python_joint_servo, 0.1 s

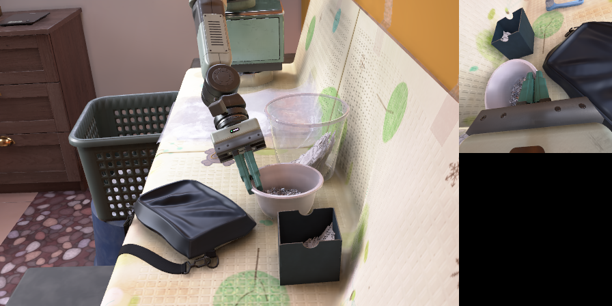R joints 7 88 21 41 55 9 111, 815 27 64, 75 28 -60, 15 -96 -25, 6. Camera 1606 41 534, -89 -6 -45, -4 100 -6
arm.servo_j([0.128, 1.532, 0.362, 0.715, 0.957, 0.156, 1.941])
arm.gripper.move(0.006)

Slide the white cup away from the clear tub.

arm.servo_j([0.053, 1.558, 0.247, 0.626, 0.965, 0.196, 2.063])
arm.gripper.move(0.004)
